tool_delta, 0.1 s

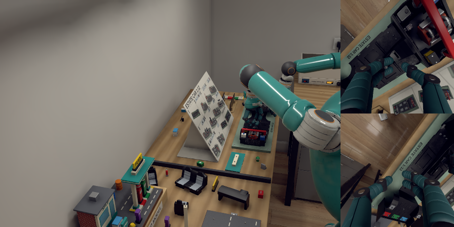R 500 819 1551, -18 98 -5, -91 -18 -36, 20, tips 0 -19 145, 12 18 147, -12 18 147. L 358 825 1466, 3 100 0, -87 2 -49, 17, tips 0 17 145, 12 -16 146, -12 -16 147. Base. Camera 1688, -3 46 89, 100 6 0

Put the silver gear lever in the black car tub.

R500500500500500500501t500500500i500500500m500500500 L500500502500500500501t500500500i500500500m500501500 B500500500
